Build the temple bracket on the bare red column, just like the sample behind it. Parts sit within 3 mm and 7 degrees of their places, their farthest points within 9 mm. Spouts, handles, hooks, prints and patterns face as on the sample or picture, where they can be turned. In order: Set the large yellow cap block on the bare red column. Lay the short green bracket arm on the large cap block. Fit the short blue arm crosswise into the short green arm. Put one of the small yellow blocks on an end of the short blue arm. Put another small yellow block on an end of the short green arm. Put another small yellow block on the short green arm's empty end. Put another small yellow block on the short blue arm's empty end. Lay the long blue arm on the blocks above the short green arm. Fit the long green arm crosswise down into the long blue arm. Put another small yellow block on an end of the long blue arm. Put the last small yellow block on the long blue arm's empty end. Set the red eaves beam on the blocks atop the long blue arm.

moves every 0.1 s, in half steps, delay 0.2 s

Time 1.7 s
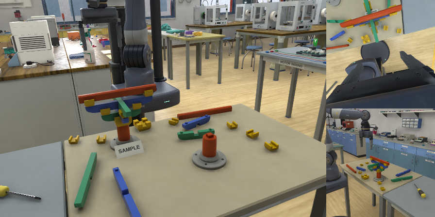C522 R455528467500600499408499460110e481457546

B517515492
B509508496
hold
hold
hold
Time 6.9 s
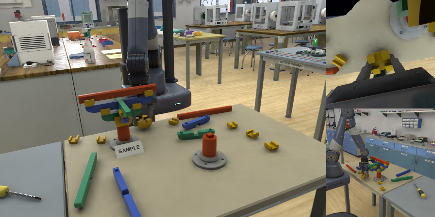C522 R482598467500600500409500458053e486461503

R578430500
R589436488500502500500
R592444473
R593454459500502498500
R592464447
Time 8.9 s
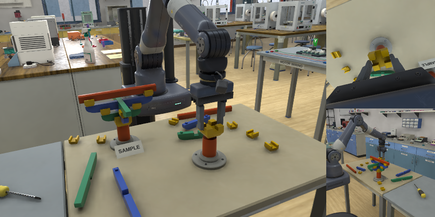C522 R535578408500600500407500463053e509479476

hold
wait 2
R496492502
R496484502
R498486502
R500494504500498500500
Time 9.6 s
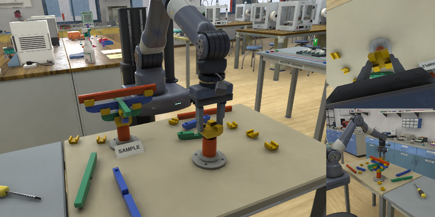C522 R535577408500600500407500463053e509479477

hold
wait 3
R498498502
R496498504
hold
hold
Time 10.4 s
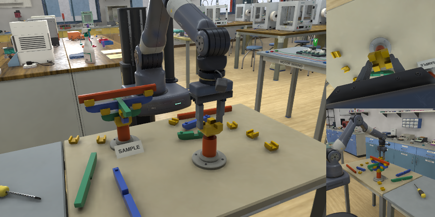C522 R535577408500600500407500463053e508478477

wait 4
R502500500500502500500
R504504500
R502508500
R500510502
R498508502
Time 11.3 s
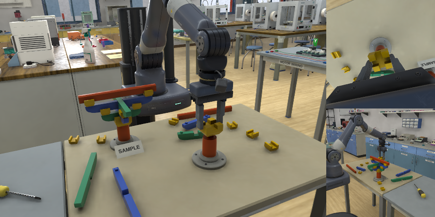C522 R535577408500600500407500463053e509479477

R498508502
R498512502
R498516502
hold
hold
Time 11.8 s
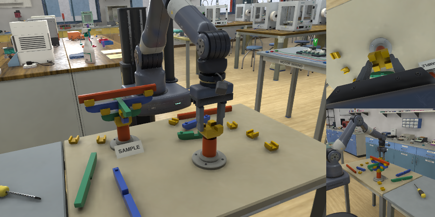C522 R535579408500600500407500463053e509479476

hold
R498514502
R498518502
hold
hold
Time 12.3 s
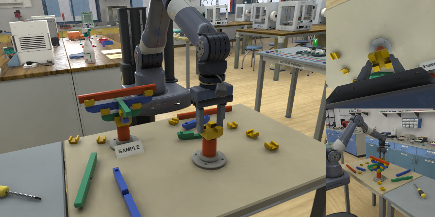C522 R535580408500600500407500463053e509480476

R498516502
R498522502
hold
R498522504
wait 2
R498512504
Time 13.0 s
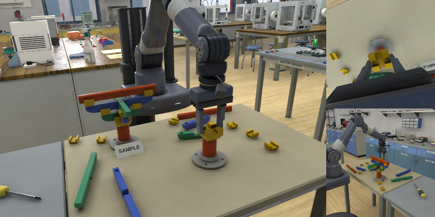C522 R535580408500600500407500463053e509480476

R498502504500500500517
R498500504
hold
hold
hold
hold
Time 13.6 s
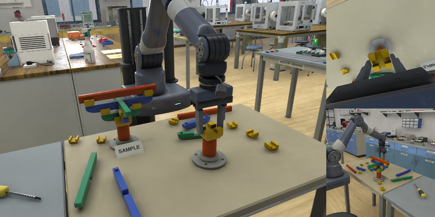C522 R535581409500600500407500463066e509480476

R498494500
R498482504
R499468510500498500500
R500464524500486500500
R498468534500474500500
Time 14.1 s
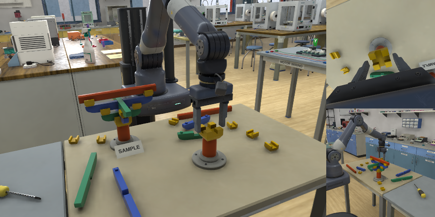C522 R535576410500600500408500462070e509478478

R499478538500468500500
R499488538500464500500
R499496538500464500500
R499502538500464500492
R499506538502464500500
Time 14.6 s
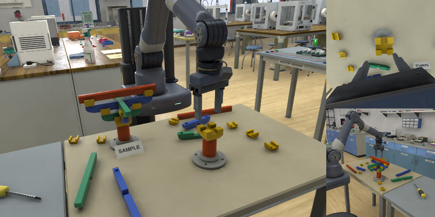C522 R535572420500600500424500435070e507472486

R499508538502464500489
R499512536500464500500
R498514534500466500494
R498518534500466500500
R498520532500464500493
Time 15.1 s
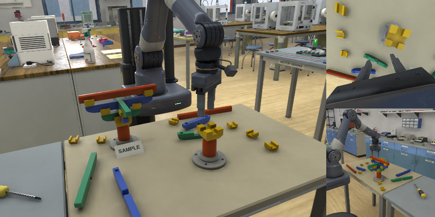C522 R535576430500600500450500414050e507469491

R498522532500464500500
R498524530500464498494
R498526528500464498500
R498526526500464500497
R500528526500464500500
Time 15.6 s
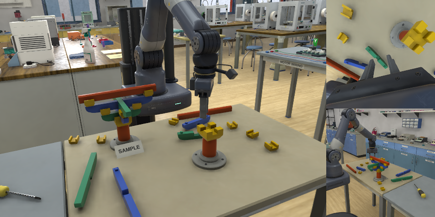C522 R535583438500600500482500402034e507468493

R500530524500466500500
R498536524500466500500
R498542522500470500500
R499538516502482500500
R499530508
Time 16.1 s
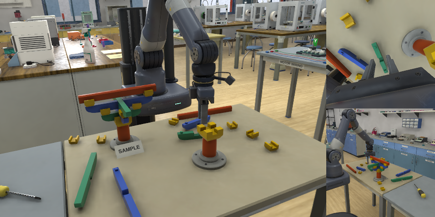C522 R535593444500600500512500401034e509469491

R498516504
hold
hold
R496508500
R496520500498502500492
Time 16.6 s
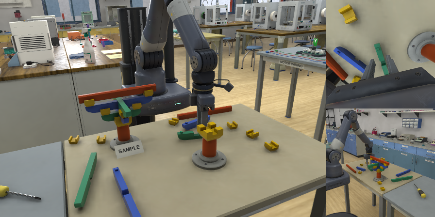C522 R535596444500600501513501401034e511471489

R496526500
R498526502
R498518502
R500510500
R498504500
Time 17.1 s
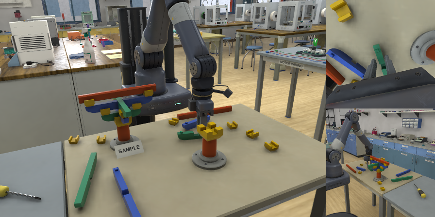C522 R535602444500600500512500401026e513474486

hold
R498498500500500500474
hold
hold
hold
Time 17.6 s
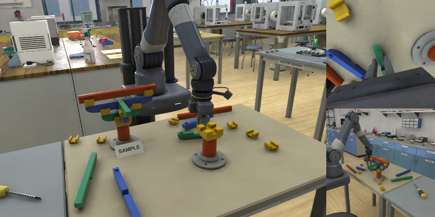C522 R535602444500600500512500401016e513474485

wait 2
R500484500
R500466498
R499444492500496500500
R501428482500490500500
R504416466500486500500
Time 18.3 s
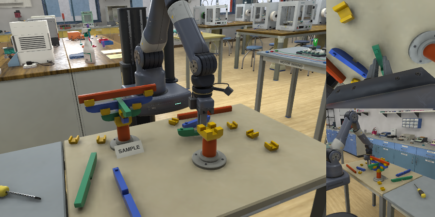C522 R535596443500600500513500401015e511471489

R507414453500486500500
R508422441502484500500
R509432433500484500500
R510444421500484498500
R512462417500484498500
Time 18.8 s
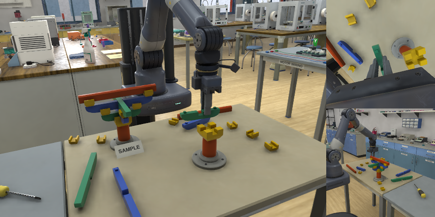C522 R537574430500600500527500404015e507468492

R512484421500488500500
R509504435500492500500
R505516458
R501520482
R500512496498500500500
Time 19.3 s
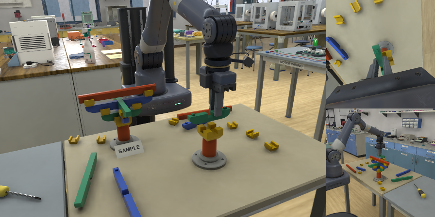C522 R540572411500600501536501407015e510476480

hold
hold
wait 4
R496500500
R496504500
R498508500
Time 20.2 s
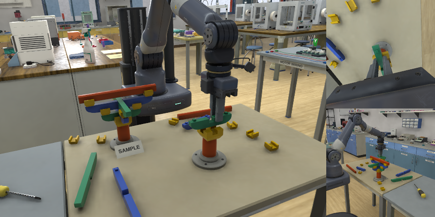C522 R540573410500600500536500407015e510477479

R498510500
R498512502
R498512502
R498510502
R498506500
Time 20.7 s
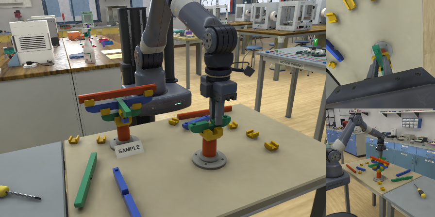C522 R540576410500600500536500407015e511478478

R498502500
R500502502500498500500
hold
hold
R498498500
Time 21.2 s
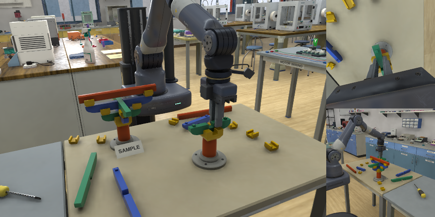C522 R540577410500600500537500407015e511479478

hold
hold
hold
R500498502500500500513
hold
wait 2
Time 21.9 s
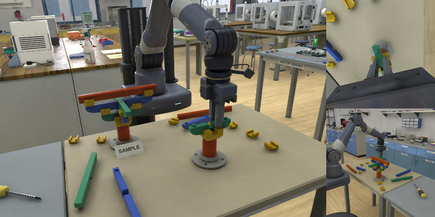C522 R540577410500600500537501407022e511479478

hold
R498488506
R497472514500500500503
R497464538500498498500
R497464564500496498503
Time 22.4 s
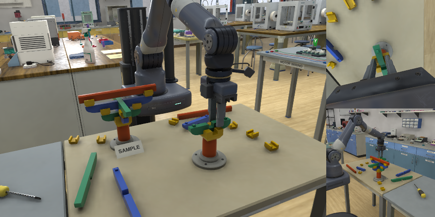C522 R540574411500600500537500407031e510477480

R496476588500492500500
R497488604500490500500
R498504610500488500500
R496514609500490500500
R496526607500490500500
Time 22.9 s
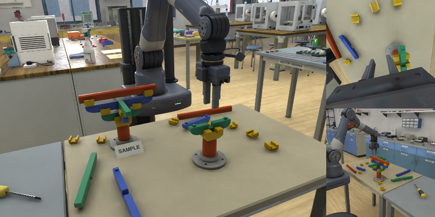C522 R539570435500600500544500410034e506466497

R495536603502488500500
R497550596502488500500
R498560588500490500500
R497568576500492500500
R496568558502492500500
